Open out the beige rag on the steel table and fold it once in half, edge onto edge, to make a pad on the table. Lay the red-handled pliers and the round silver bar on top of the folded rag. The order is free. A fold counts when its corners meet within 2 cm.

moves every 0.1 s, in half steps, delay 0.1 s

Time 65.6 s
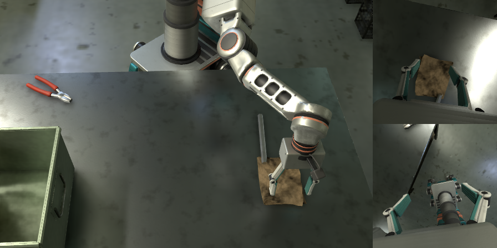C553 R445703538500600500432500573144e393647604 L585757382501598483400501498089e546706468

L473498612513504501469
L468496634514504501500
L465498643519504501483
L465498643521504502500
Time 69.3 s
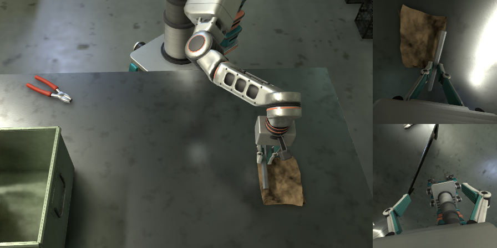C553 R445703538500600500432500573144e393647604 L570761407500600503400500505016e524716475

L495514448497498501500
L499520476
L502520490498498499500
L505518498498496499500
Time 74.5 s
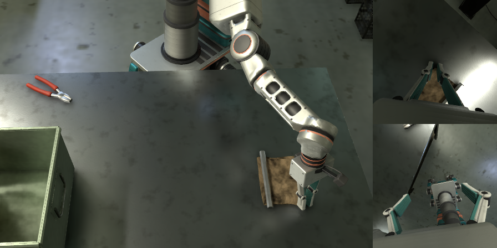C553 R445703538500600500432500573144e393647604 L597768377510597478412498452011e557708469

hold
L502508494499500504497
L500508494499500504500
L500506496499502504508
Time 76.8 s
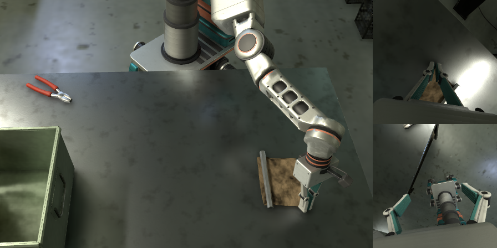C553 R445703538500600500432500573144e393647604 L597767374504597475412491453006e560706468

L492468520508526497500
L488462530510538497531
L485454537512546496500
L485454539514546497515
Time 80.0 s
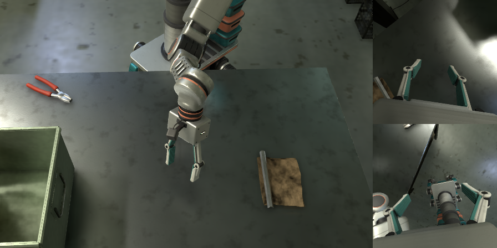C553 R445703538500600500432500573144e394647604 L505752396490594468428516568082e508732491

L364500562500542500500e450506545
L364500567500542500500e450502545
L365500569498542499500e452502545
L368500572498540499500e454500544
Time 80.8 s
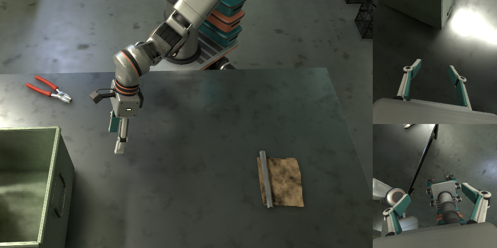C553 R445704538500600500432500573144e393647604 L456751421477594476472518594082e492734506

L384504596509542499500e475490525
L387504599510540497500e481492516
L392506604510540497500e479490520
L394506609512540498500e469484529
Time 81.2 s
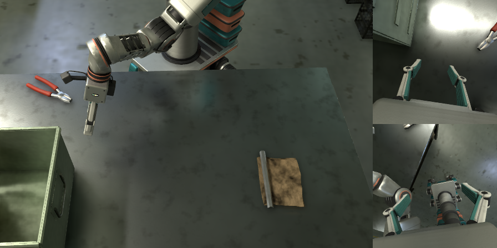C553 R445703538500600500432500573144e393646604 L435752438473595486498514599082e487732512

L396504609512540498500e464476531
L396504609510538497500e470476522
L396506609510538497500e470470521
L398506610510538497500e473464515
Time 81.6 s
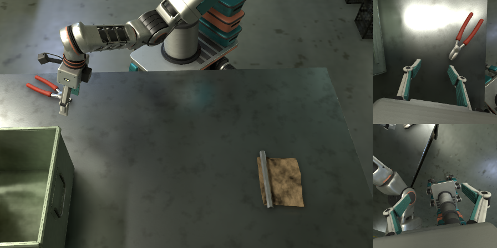C553 R445703538500600500432500573144e394647604 L415753458474596499523507597082e481729516

L402506605509538499500e473458509
L417510590509534499500e476458508
L437520567508526501500e483468506
L463534539e493490506
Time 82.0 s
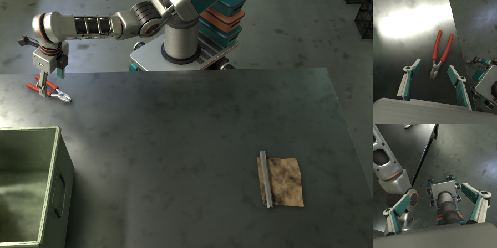C553 R445703538500600500432500573144e394647604 L398754477477597510545501589082e476721518

L483538517e500508504
hold
hold
hold
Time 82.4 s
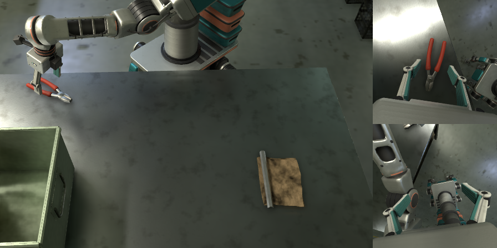C553 R445703538500600500432500573144e393647604 L393760483478597514550499586082e475720519

L500500500
hold
L500506500
L499518497
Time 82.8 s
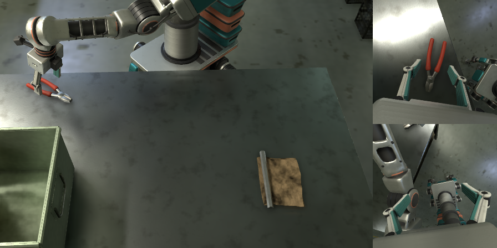C553 R445703538500600500432500573144e393647604 L393760482477596514550500587082e475720519

L500530496498500499500
L500536496e505510498
L499532497e509510493
L501522498e507508492
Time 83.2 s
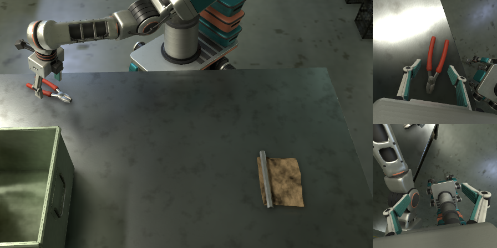C553 R445703538500600500432500573144e393647604 L393764482477597513550500587082e475721520

hold
hold
L500500500500500500460
L500500500500500500460
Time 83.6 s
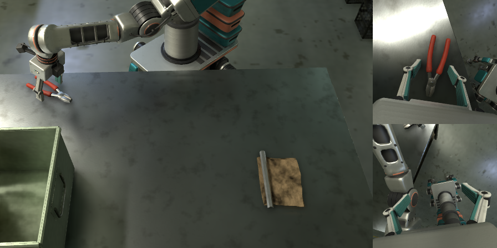C553 R445703538500600500432500573144e393647604 L393767481477597513550500587082e476722519

L500500500500500500460
hold
L500500500500500500460
L500500500500500500490
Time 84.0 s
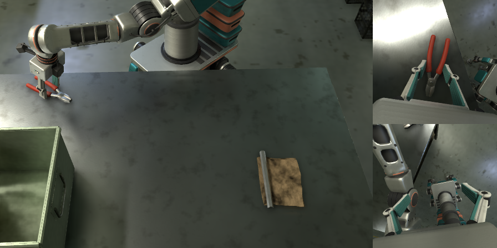C553 R445703538500600500432500573144e393647604 L393767481477597513550500587052e476722519

L500500500500500500490
L500500500500500500490
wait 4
L505480498
L511458494
L530430479500496500500
L553416465500492500500
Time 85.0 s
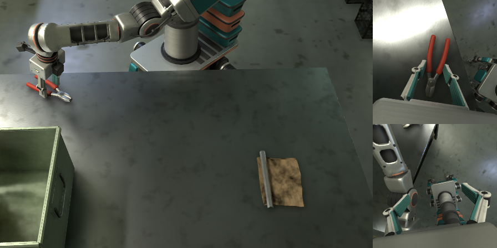C553 R445703538500600500432500573144e393647604 L394765481477597513550500587052e477722518

L580434444500480500500e551528443
L602462428500468500500e571546436
L616484419500460500500e584554434
L619490416498458499500e588548436
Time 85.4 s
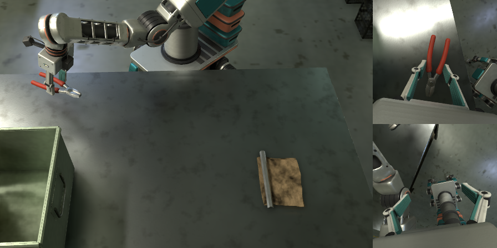C553 R445703538500600500432500573144e393647604 L406753472476597509540502592052e484727510

L622492415498460499500e592538437
L622494415499460497500e593530440
L624494416500462500500e596524441
L625494418500462500500e600518443
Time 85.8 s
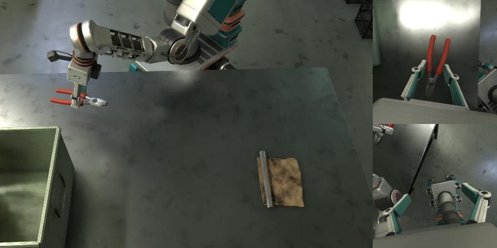C553 R445703538500600500432500573144e393647604 L428751457474597501516503599052e500735499

L629494420498462499500e606514445
L628494422498460499500e605508451
L628496426499458497500e604506460
L628496428501456498500e599502466
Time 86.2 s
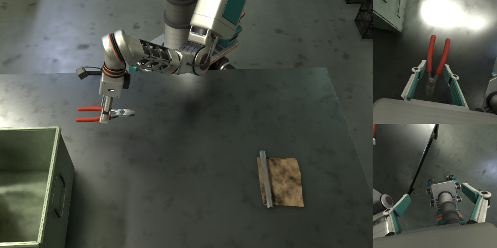C553 R445703538500600500432500573144e393647604 L451751443474596494491504600052e519739490

L629496431501456498500e595502473
L631498431498456499500e590502480
L632498432498456499500e585502486
L634498435498456499500e579500490
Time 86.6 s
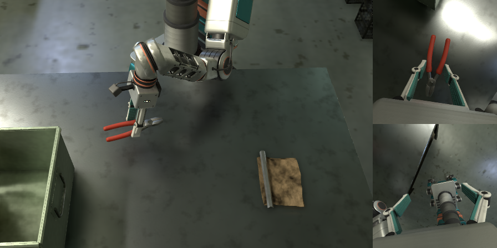C553 R445703538500600500432500573144e393647604 L474750430477597487465504593052e536739485

L632498438501456498500e572498492
L633498441499456497500e567498494
L634498444499456497500e563498497
L637498447499456497500e559498502
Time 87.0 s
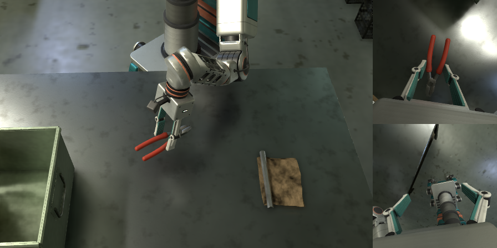C553 R445704538500600500432500573144e393647604 L498750418482597481440504580052e549740483

L640498452498456499500e557498503
L642498457500456500500e556498505
L641500464500456500500e553498506
L644500469502456501500e551496507
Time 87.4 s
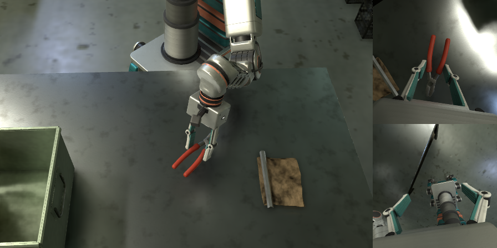C553 R445703538500600500432500573144e393647604 L523750409488596477421505561052e560740484

L643500475501458503500e550498509
L644498478499458502500e546496508
L645500482499458502500e542496508
L646498485500456500500e536492506
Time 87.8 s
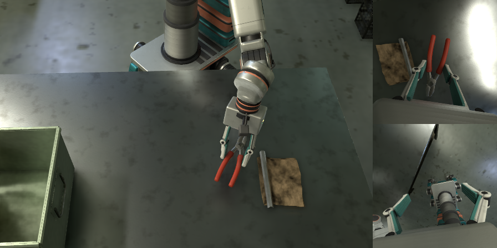C553 R445703538500600500432500573144e393647604 L549751404492596475407502537052e569739485

L645500487501456503500e532490502
L639502486501458503500e522488498
L617510488502466501500e508492497
L585522491500474500500e494500498
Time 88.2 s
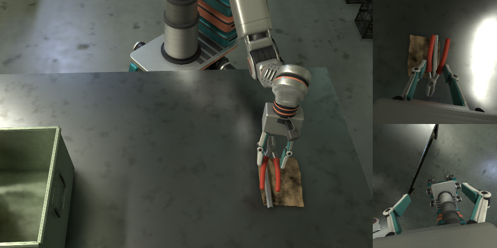C553 R445704538500600500432500573144e393647604 L576751401497597474401500511052e575738486

L549534496
L520542497499494497500
L503532499
hold
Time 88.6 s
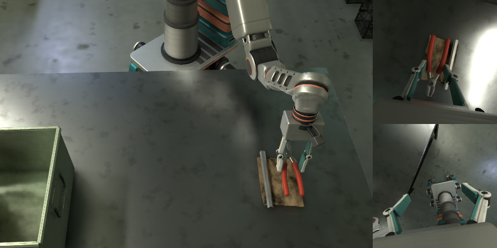C553 R445703538500600500432500573144e393647604 L588756400500597474400499499052e572739486

hold
L499498502500500500500
hold
L498500499
L498510495
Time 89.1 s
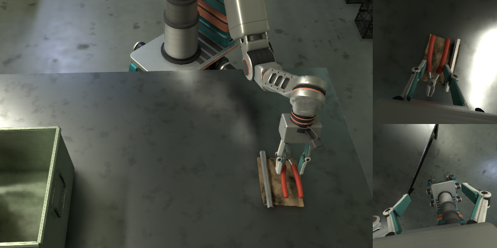C553 R445703538500600500432500573144e393647604 L587758400501597474400500499052e571740487

L495522491
L493530491499500502500
L494530493
L497526497
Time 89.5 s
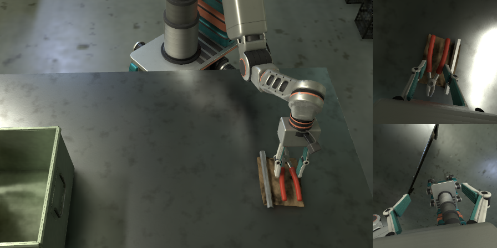C553 R445703538500600500432500573144e393647604 L587762399500597474400500499052e567741486

L498524499500500500515
hold
hold
L500502500
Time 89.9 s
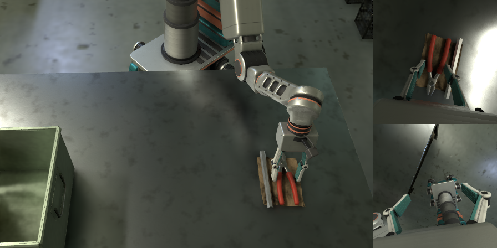C553 R445703538500600500432500573144e393647604 L586766398500597474400499499068e564742487

hold
hold
hold
L500478500e518492498
L501452503e533482494
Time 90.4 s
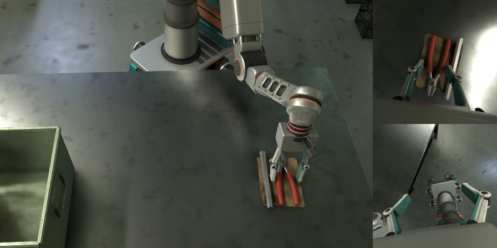C553 R445703538500600500432500573144e393647604 L586766398500597474400499499067e564742487

L506412513e565470493
L510388528e597458500
L516382541e637446513
L518390548e657430528
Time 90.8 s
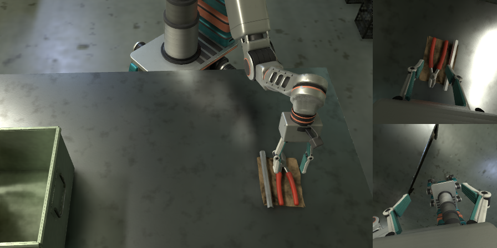C553 R445704538500600500432500573144e393647604 L587753400500597474400500499067e574738486

L516406547e643424531
L510424540e606428525
L504448527e565448515
L501474513
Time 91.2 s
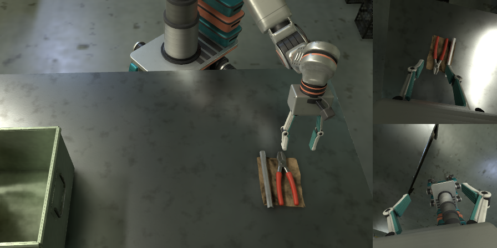C553 R445703538500600500432500573144e393647604 L590736408501596473400500499067e599726491

L500492504
hold
hold
hold
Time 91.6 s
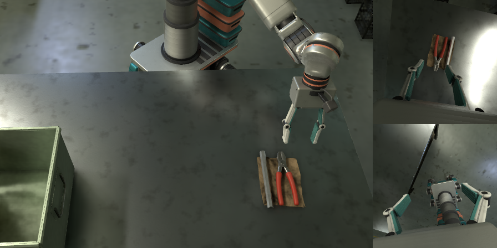C553 R445703538500600500432500573144e393647604 L590733410500597474400500499067e603722492

hold
L500500500
hold
hold
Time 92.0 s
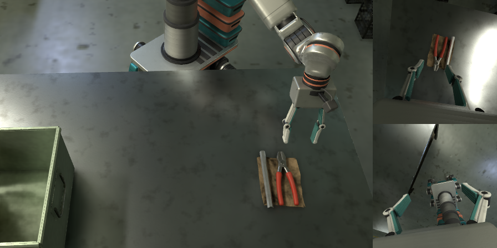C553 R445703538500600500432500573144e393647604 L590733410500597474400499499067e603722492

hold
hold
hold
hold
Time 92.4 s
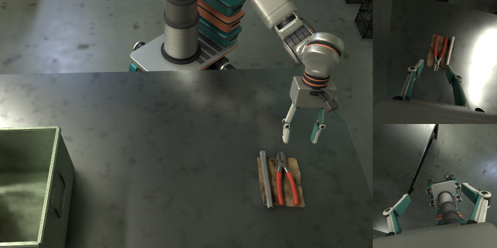C553 R445703538500600500432500573144e393647604 L590732410500597474400499499067e603722492

done
